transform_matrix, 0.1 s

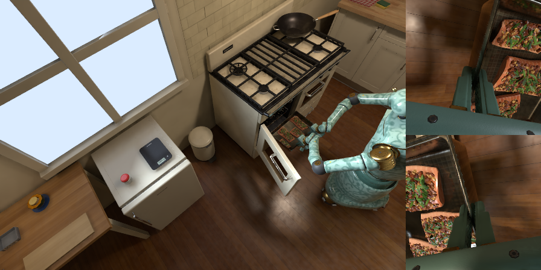R 523 -27 558, 37 -9 -92, -90 20 -38, 7. L 556 122 557, 36 -8 -93, 91 -20 37, 7. Base. Camera 487 1146 2218, 40 -33 -85, -78 -62 -13
right matrix: -0.214 -0.904 0.370 0.523 -0.977 0.195 -0.089 -0.027 0.008 -0.380 -0.925 0.558; gripper: 0.007
left matrix: 0.217 0.906 0.364 0.556 0.976 -0.201 -0.082 0.122 -0.001 0.374 -0.928 0.557; gripper: 0.007
base: 0.000 0.000 0.000

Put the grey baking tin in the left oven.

right matrix: -0.224 -0.893 0.390 0.538 -0.974 0.198 -0.105 -0.033 0.017 -0.404 -0.915 0.540; gripper: 0.005
left matrix: 0.218 0.896 0.387 0.569 0.976 -0.203 -0.080 0.120 0.007 0.395 -0.919 0.538; gripper: 0.005
